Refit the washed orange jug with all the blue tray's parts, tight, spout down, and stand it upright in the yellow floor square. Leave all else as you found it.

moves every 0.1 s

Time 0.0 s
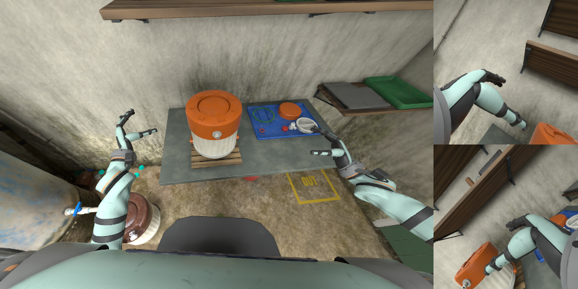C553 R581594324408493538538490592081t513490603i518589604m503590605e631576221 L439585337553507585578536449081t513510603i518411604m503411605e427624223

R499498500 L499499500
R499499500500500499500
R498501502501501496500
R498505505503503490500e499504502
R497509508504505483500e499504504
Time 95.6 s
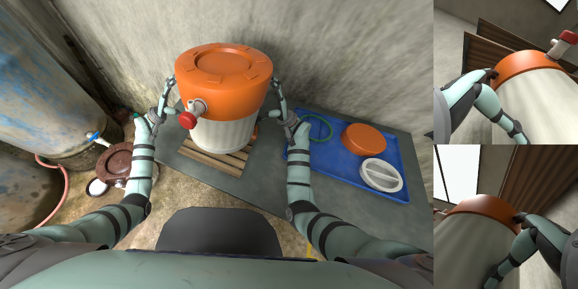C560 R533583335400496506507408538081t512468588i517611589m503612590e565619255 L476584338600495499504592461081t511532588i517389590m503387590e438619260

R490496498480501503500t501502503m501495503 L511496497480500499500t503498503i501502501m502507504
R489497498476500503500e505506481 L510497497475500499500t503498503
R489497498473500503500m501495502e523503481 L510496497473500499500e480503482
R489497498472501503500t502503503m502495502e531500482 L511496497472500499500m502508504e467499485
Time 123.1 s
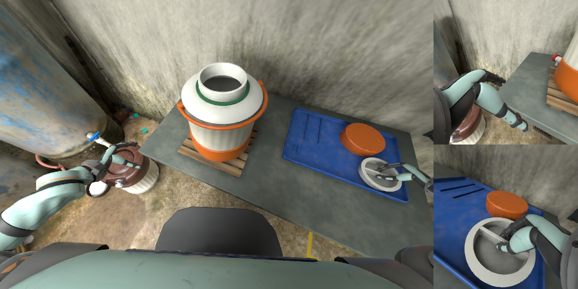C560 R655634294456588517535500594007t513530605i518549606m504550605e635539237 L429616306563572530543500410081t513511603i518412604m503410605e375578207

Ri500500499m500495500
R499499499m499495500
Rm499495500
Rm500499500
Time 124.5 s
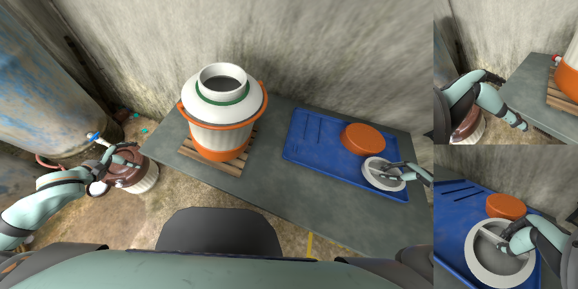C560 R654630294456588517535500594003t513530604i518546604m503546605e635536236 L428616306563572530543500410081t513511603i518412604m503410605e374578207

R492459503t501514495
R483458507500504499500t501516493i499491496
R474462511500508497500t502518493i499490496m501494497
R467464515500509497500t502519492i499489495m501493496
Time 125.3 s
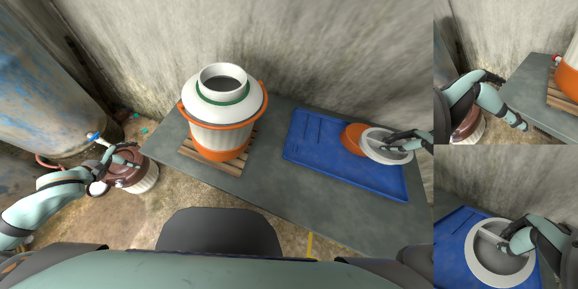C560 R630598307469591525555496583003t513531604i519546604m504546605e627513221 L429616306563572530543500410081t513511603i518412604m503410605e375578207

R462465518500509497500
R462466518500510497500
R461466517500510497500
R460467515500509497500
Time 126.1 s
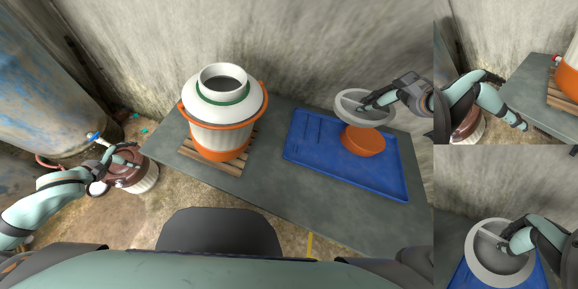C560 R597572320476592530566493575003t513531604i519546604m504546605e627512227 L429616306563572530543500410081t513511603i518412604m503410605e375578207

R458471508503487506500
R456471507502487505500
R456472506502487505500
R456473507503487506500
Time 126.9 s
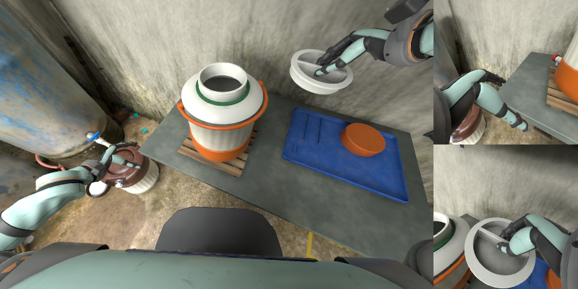C560 R555548327451585520531496595003t513531604i519546604m504546605e631534255 L429616306563572530543500410081t513511603i518412604m503410605e375578207

R455487507502488504500
R454491508501488501500
R453495509499489499500
R453500510499490498500e466507546
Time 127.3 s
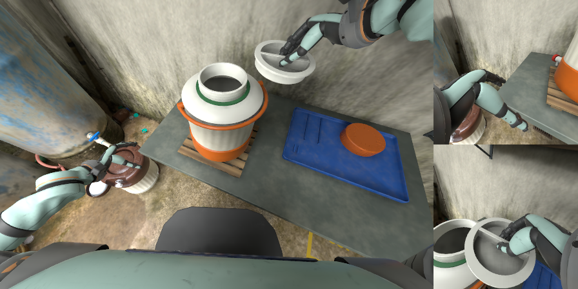C560 R535546331448585510514497599003t513531604i519546604m504546605e621538276 L429616306563572530543500410081t513511603i518412604m503410605e375578207

R453503511499490497500e465509542
R454506511499489497500t503519492
R455508511499489498500
R455509511499490498500
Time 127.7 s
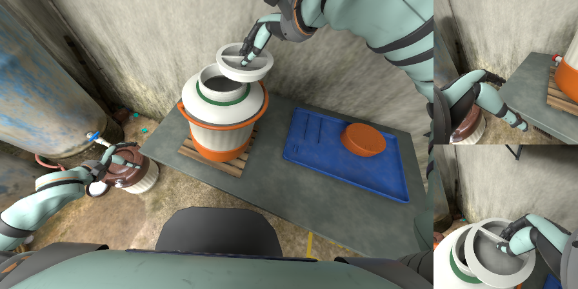C560 R514549336452587500497499600003t513531604i519546604m504546605e604541292 L429615306563572530543500410081t513511603i518412604m503410605e375577207

R458508510499491498500
R475505506500494499500
R493501501
hold
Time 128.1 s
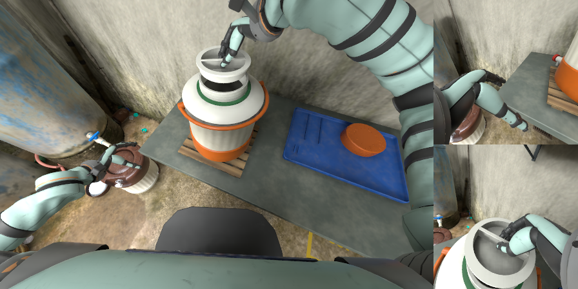C560 R505551338453588496490500599003t513531604i519546604m504546605e594542299 L429616306563572530543500410081t513511603i518412604m503410605e375577206

hold
hold
hold
hold
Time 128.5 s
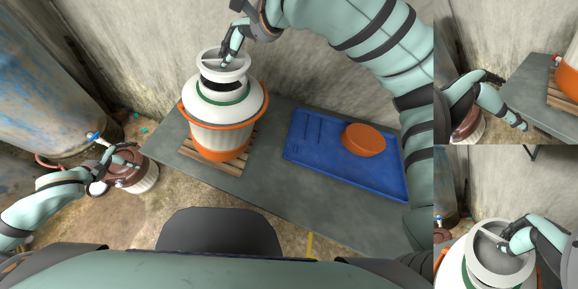C560 R505551338453588496490500600003t513531604i519546604m504546605e594543299 L429615306563572530543500410081t513511603i518412604m503410605e375577207

hold
R502498499
R503498498
R503499498
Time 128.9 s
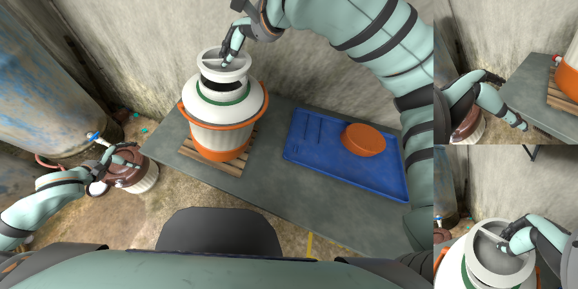C560 R505551338453588496490499600003t513531604i519546604m504546605e595543299 L429615306563572530543500410081t513511603i518412604m503410605e375577207

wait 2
R501498499
R501499499t504522490i498487494m500492496
R501505499501500499500t505528486i498483492m500489495
R500512499t505529485i498482491
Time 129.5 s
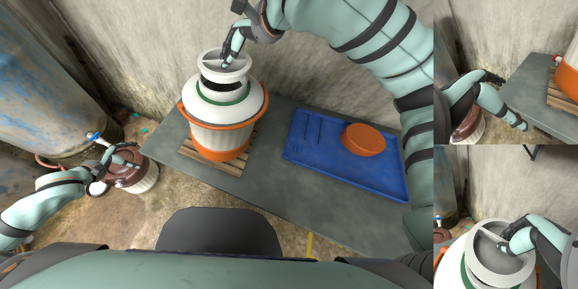C560 R505553338454589496490499600002t514531604i517546604m505546605e595543299 L429615306563572530543500410081t513511603i518412604m503410605e375577207

R500511499501500499500
R501507499i499481490m499489494
R501505498
R501504498
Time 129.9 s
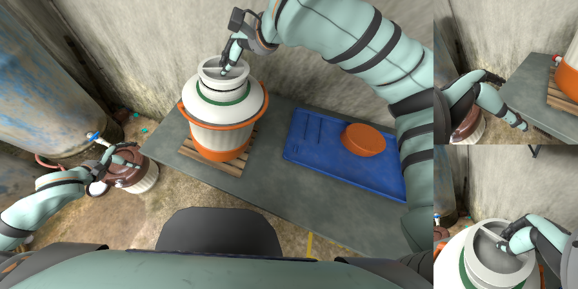C560 R505557338455589497490498600002t514531604i518546604m504545605e595546298 L429615306563572530543500410081t513511603i518412604m503410605e375577207

R501502499
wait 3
Rt503529484i498481490
hold
hold
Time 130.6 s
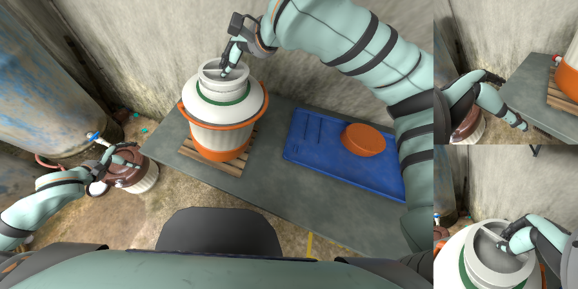C560 R505558338454589497490498600002t514532604i518546605m503545605e595547298 L429615306563572530543500410081t513511603i518412604m503410605e375577207

R501498500
R501498502501500500500
R501498502t502529485
R501499501
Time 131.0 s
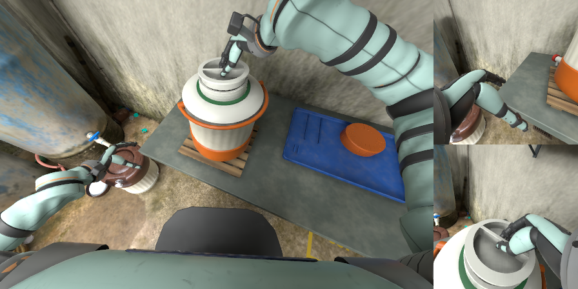C560 R505558339455589498490498599002t514531604i518546604m503545605e595547299 L429615306563571530543500410081t513511603i518412604m503410605e375577207

R501500500
R501501499
R501502499e500507500
R502502499
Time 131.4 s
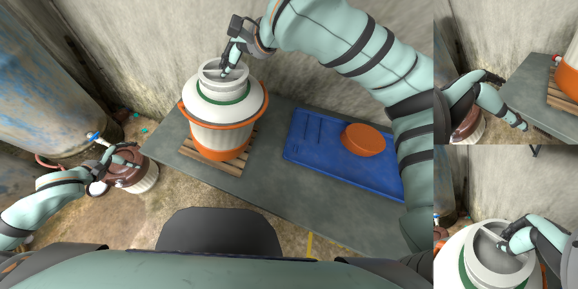C560 R505559339455589498490498599002t514531604i518546604m503545605e595548299 L429616306563572530543500410081t513511603i518412604m503410605e375577207

hold
R501499499
hold
hold
R501499499t502531483i498480489
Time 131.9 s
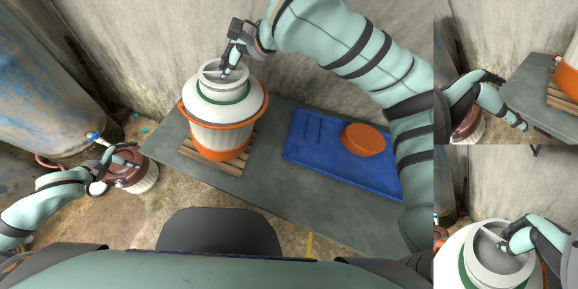C560 R505560338455589498490498599002t514531604i518546604m503545605e595549299 L429615306563572530543500410081t513511603i518412604m503410605e375577207

R501503499t503533481i498479488m501489493
R501508499
R501510499
R502510499
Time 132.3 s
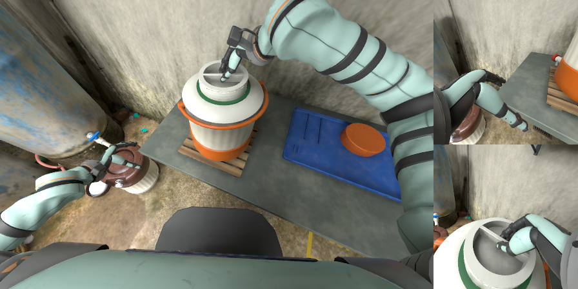C560 R505562339454589498490497599001t514531604i518546604m504545604e595551299 L429616306563571530543500410081t513511603i518412604m503410605e375578207

R501511499
R501511500t504533480m500489495
R501511500
R501512500
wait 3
R502513500
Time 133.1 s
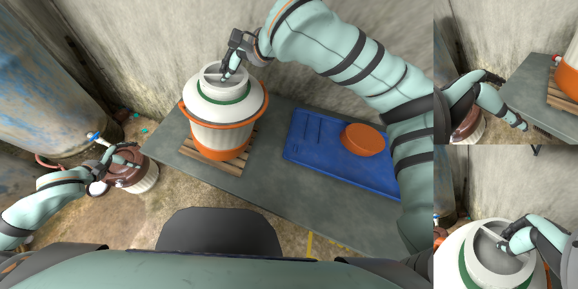C560 R505562339454589499490496599001t514531604i518546604m503545603e596551299 L429616306563571530543500410081t513511603i518412604m503410605e376578208

hold
hold
R502498501
R502497501
R501498500
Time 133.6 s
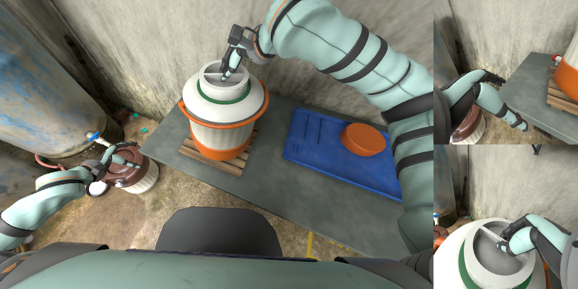C560 R505562339455589498490497599002t514531604i518546604m503545604e596550298 L429615306563572530543500410081t513511603i518412604m503410605e375577207

hold
R501498498
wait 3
R501498498
R500498498i498479489m501488493
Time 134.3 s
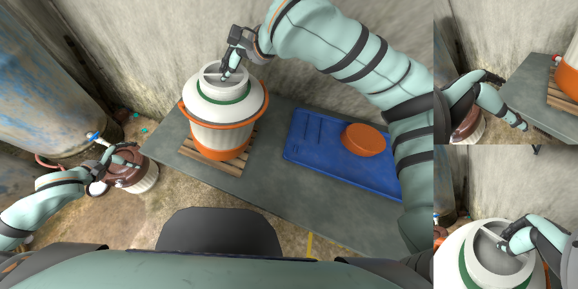C560 R505562338455589498490497599002t514531604i518546604m503545605e595550298 L429615306563572530543500410081t513511603i518412604m503410605e375577206

hold
hold
hold
hold
R500499498t501519492i499489495m497493496 L500499492500504501500
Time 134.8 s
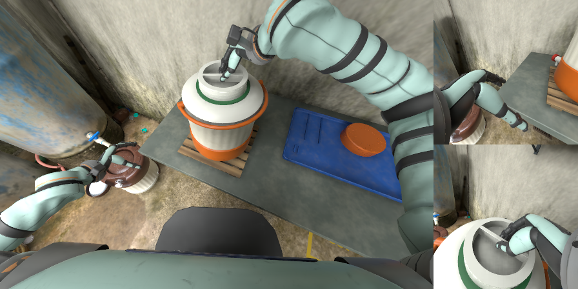C560 R505562338455589498490498600002t515531604i518546605m508545605e595550298 L429615305563572530543500410081t513511603i518412604m503410605e375577206

R500500498t501500500i500499500m500499500 L500499485500509502500
Rt500499500i500501500m501501500 L500499483500511502500
R500500498t500498500i499501500m502501500 L500499484500510501500
Ri499502499m501502499 L500499484500510501500
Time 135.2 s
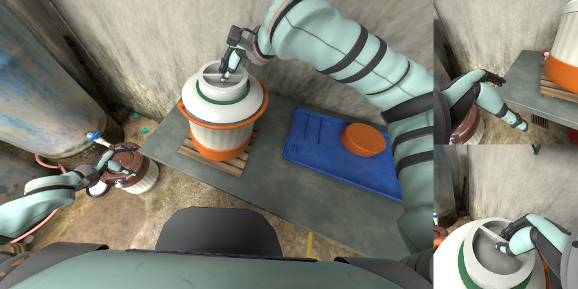C560 R505562338454589498490497599006t515529604i519548605m508547605e595550298 L429616299565573521530501405081t513511603i518412604m503410605e371565206

R500498498t500498500i500502500m501503500 L500499484500511502500
R501487498t499492500i500510500m499510500 L500499484499510502500
R501474499t498487500i500517500m498513500 L500500484499510502500
R501469499t498486500i499515500m497514500 L500499484500511502500
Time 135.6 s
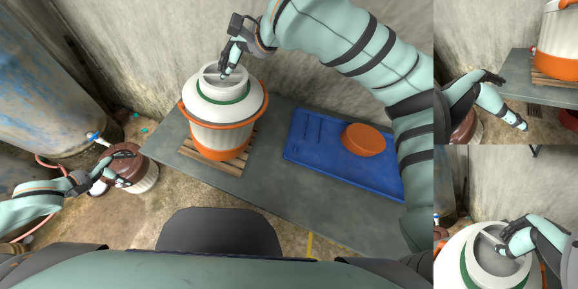C560 R505557338455589498490498599021t514522604i519557605m508556605e595546299 L428616292565575510514501401081t513511603i518412604m503410605e368550209

R501471498m498510500 L501499485500510502500
R502481499m497505500 L501499491
R502493499 L501499497
L501499499500501500500
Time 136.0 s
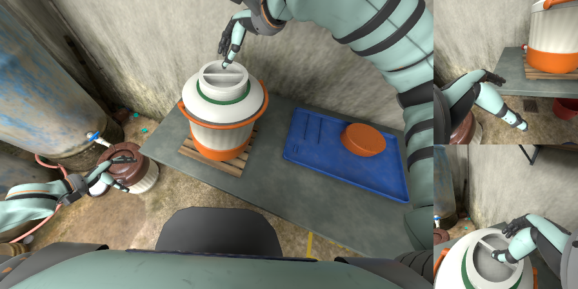C560 R505549338455589498490498599040t513513604i518566605m504565605e594540299 L428616288564576504505501400081t513511603i518412604m503410605e368543212

L501498499
hold
hold
hold
B499497498
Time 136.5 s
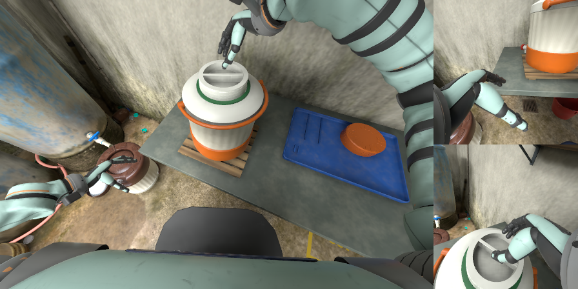C560 R505549338455589498490498599040t513513604i518566605m504565605e594540299 L428616288565576503505501400081t513511603i518412604m503410605e367542213

B495488491
B489476482
B483465473
B478455467
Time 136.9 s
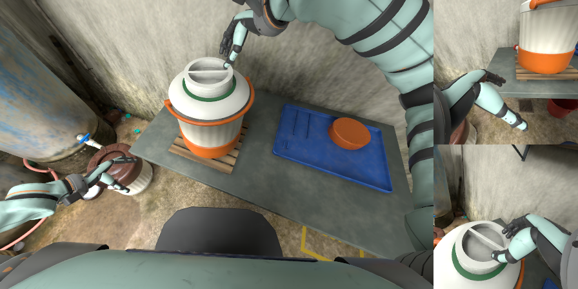C560 R506549337455589498490498600040t513513604i518566605m504565605e597540297 L430616287565576503504500400081t513511603i518412604m503410605e370542211

B475449462
B474447460
B474447460
B476451463
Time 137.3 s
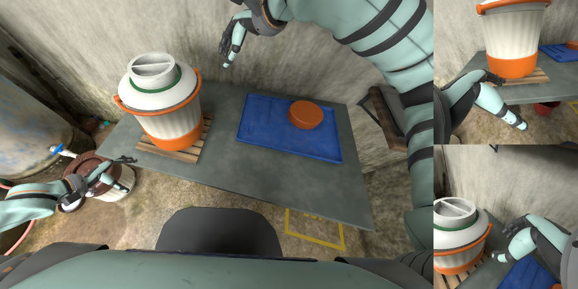C560 R505549338454589498490498599040t513513604i518566605m504565605e593540299 L428616288564576504505501400081t513511603i518412604m503410605e367542213

B479458468
B484467475
B490478484
B496490493
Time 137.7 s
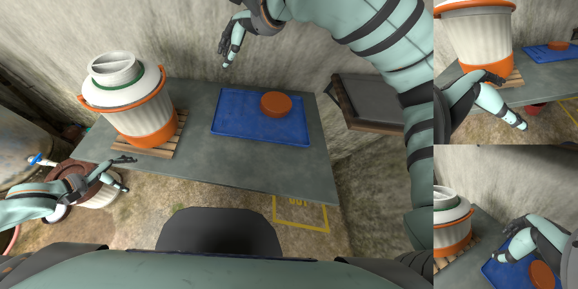C560 R504549339454589498490497599040t513513604i518566605m504565605e592541300 L428615288564577504505501400081t513511603i518412604m503410605e365542214

B502492494
B506483488
B509470480
B512458472
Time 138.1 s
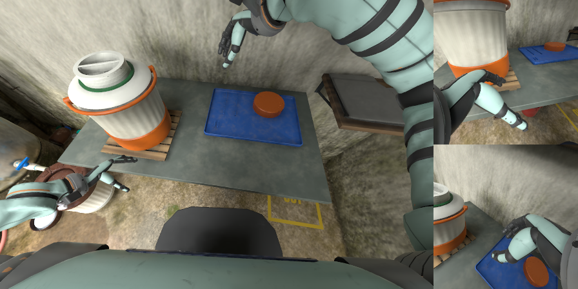C560 R506549338456590498490498599040t513513604i518566605m504565605e599541299 L430617288565576503505500400081t513511603i518412604m503410605e371542213

B514449466
B515444463
B516443462
B515444463
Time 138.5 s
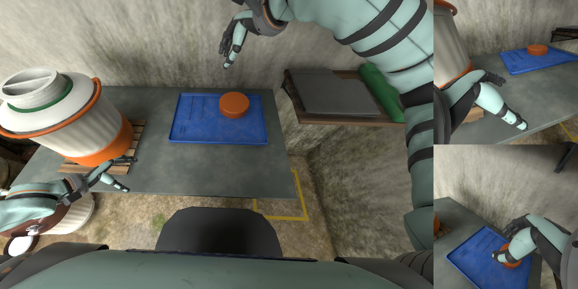C560 R505549338454589498490498599040t513513604i518566605m504565605e593541298 L428616288564577503505501400081t513511603i518412604m503410605e366542212

B514448465
B512456470
B509466477
B506478485
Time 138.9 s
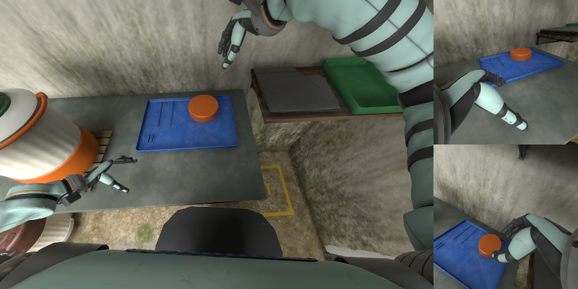C560 R505549338454589498490498599040t513513604i518566605m504565605e592540298 L428616287564577503505500400081t513511603i518412604m503410605e365542212

hold
hold
hold
hold
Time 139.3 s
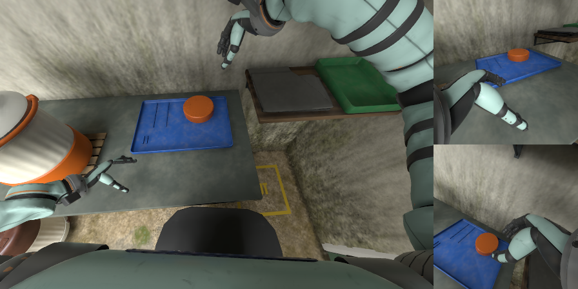C560 R505549338455589498490497599040t513513604i518566605m504565605e595540299 L429616288565576503505501400081t513511603i518412604m503410605e368542213

hold
hold
hold
hold
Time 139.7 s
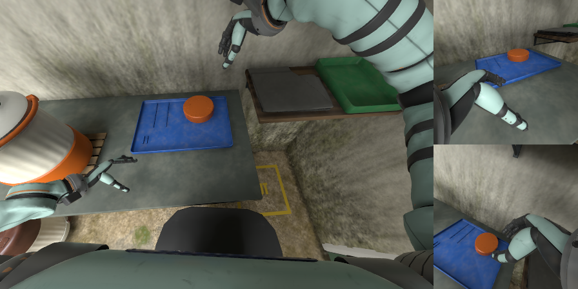C560 R505549338454589498490498599040t513513604i518566605m504565605e594541299 L428616288564576503505501400081t513511603i518412604m503410605e367542213

hold
R499511505500501499500t500495500i500506500m500506500 L514500515
R500524512500503499500t500489500i500511500m500512500 L530501532500501500500
R500530516500503499500t500484500i500516500m500516500 L535501539
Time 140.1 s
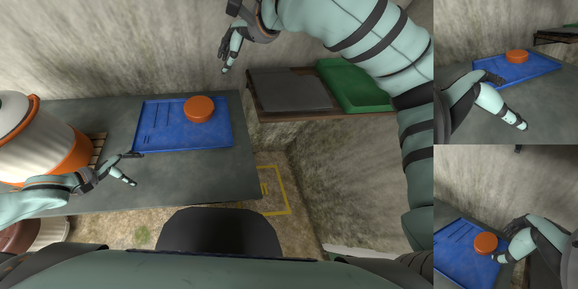C560 R505554341456590499492498600050t513509604i518571605m504570605e593544300 L435617295565576503504501400081t513511603i518412604m503410605e367552219

R499530515500503499500t500482499i500516500m500518500 L534501540500501501500
R499528513500503499500t500485499i500514499m500515500 L534501539
R499527512500503499500 L535501537
R499528512500503498500 L535500536500501500500
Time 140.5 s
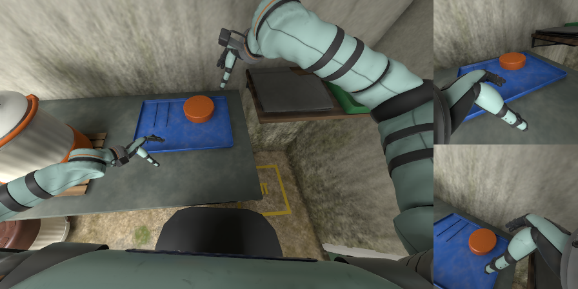C560 R504568348457590500497499600081t513490603i518589604m504589605e591552300 L450618312564577502503500400081t513511603i518412604m503410605e370573237

R499528513500503498500 L534500537
R499529514500503499500 L533501537501501501500
R499528514500503499500 L530501536501501501500
R499528513500503499500 L526501534500501501500
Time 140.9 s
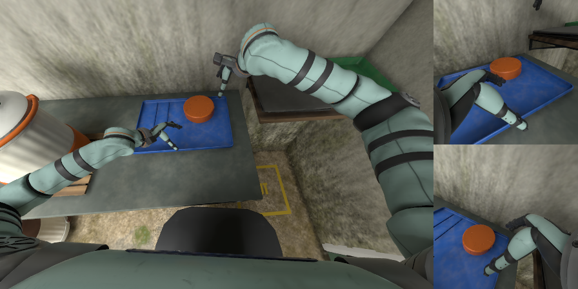C560 R503582354460592501501500600081t513488603i518589604m504591605e587559300 L463620329563577501501500400081t513511603i518412604m503410605e380586255

R499528513501504499500 L523501533
R499528513501504499500 L519501532501501500500
R499528514500503499500 L516501532501501500500
R498528514500503498500 L513501536500501501500
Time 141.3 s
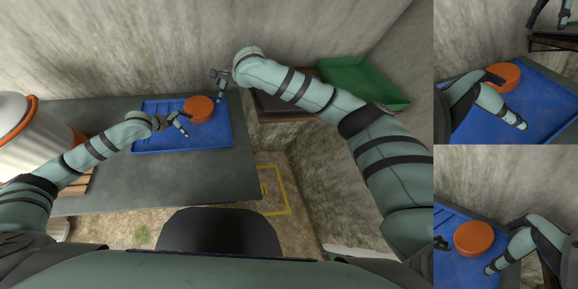C560 R502595361461592502506500600081t513488603i518589604m504591605e583566300 L472621343563578499498501400081t513511603i518412604m503410605e389590269

R498528513500503498500 L509501542500503501500
R499528513500503499500 L499501545501504502500
R499528514500503499500 L489500545501504502500
R498528514501503498500 L478499543500504502500
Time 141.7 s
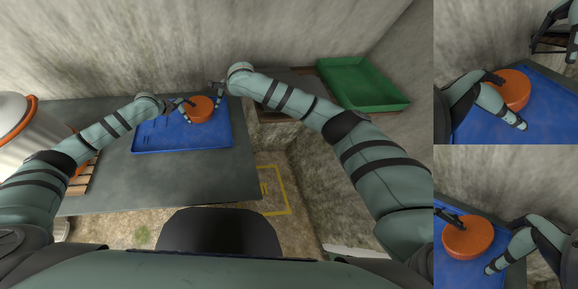C560 R501607367463593503510501600081t513488603i518589604m504591605e577571300 L473622360561579496493500400081t513511603i518412604m503410605e397584283

R498528513501503499500 L469499540500504502500
R498528513500504499500 L466499539501504502500
R498526512 L469499535501504502500
R500514507501502499500 L482499520
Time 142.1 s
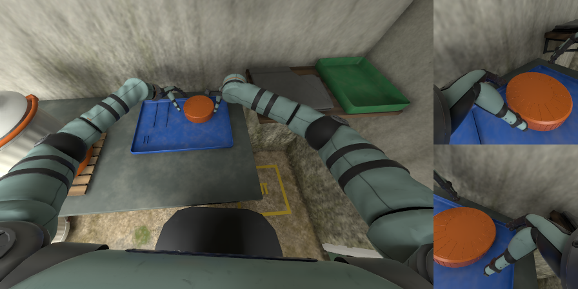C560 R500622374466594504514501599081t513488603i518589604m504591605e569576299 L458623380559580491485500401081t513511603i518412604m503410605e405580291

R501503501 L495498506
hold
R501497498
L500499498
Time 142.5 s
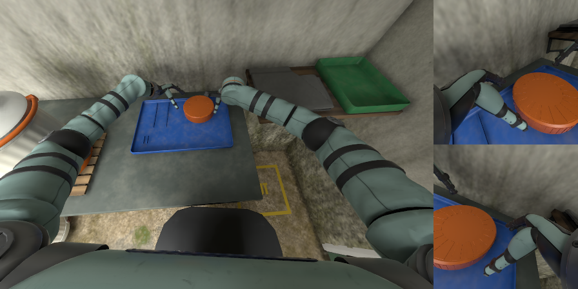C560 R500623374467594505516500599081t513488603i518589604m504591605e568576299 L456622382558581491485500401081t513511603i518412604m503410605e406580292

hold
hold
hold
hold
hold
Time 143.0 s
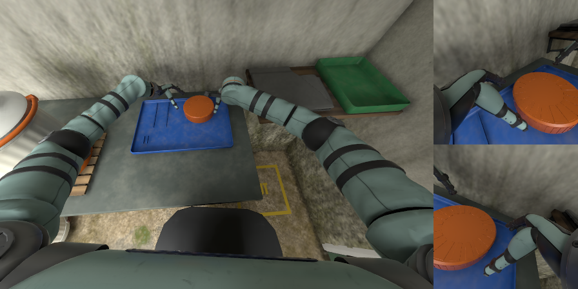C560 R500623374467594506516500599081t513488603i518589604m504591605e568576299 L456623382558581491485500401081t513511603i518412604m503410605e405580292

L502497498
hold
L501497498
hold
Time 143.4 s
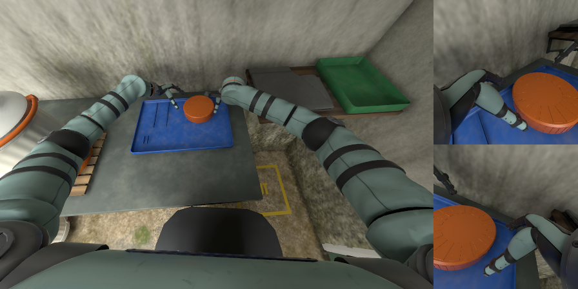C560 R500623374467594505516500599081t513488603i518589604m504591605e568576299 L456622381558581491485500401081t513511603i518412604m503410605e405580292

hold
R498514499 L503515498
R494527499 L506529498500501500500
R493521500 L508522498
